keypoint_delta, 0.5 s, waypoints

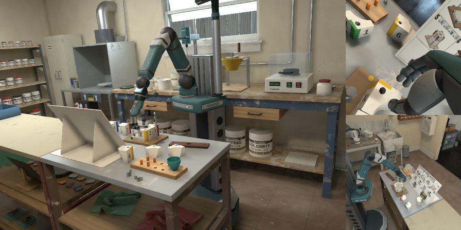R -213 421 1411, 12 98 16, -59 20 -78, 35, tips 15 22 124, 24 71 125, 6 71 125. Base. Camera 1346, -2 26 97, 100 8 0

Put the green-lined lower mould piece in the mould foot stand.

R480502472591472430556495472t501499500i500503500m500503500 B500500500
